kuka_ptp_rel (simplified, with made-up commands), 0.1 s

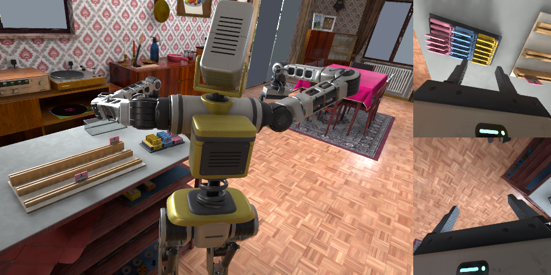R joints -11 115 19 116 -65 85 -149, 350 -356 270, 0 0 -100, 0 100 0, 110. L joints 70 36 -66 85 73 -100 78, 508 195 128, 0 0 -100, -56 83 0, 62. Torso joints 416. Base. Camera -728 207 684, 87 -21 -44, -19 -98 10

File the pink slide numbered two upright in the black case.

L: PTP_REL {A1 -1.08, A2 4.10, A3 1.13, A4 2.62, A5 0.89, A6 0.06, A7 -1.07}
